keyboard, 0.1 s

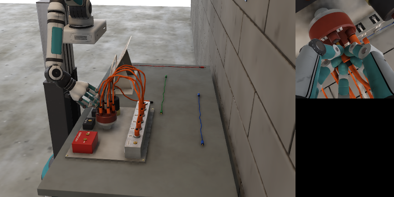R -242 695 1430, 72 67 18, 67 -74 8, 14, tips 0 -16 144, 12 -5 147, 11 10 144, -10 10 144, -11 -4 146. Base. Camera 832, 0 42 91, 100 0 0

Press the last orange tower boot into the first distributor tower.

> f2 x1
